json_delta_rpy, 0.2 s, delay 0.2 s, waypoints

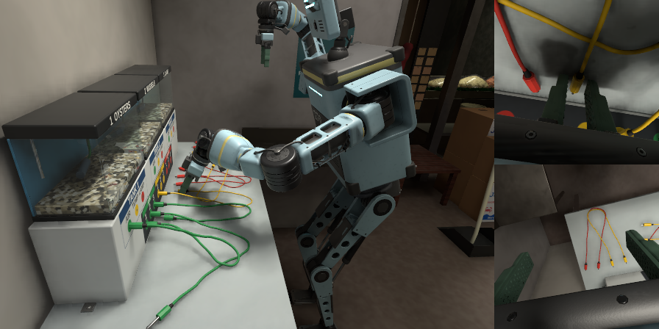R 295 -316 401, 0 0 -100, 0 100 0, 110. L 622 136 19, 49 -1 -87, 4 100 1, 21. Base. Camera 479 1061 545, -8 -90 -42, -100 7 3

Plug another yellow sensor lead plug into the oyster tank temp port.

{"right": {"position": {"x": -0.1, "y": -0.1, "z": 0.0}}, "left": {"position": {"x": 2.9, "y": 0.0, "z": -2.7}, "rotation": {"roll": -0.3, "pitch": -0.4, "yaw": -0.8}}, "base": {"forward": -0.3, "left": 0.0, "turn_left": 0.0}}
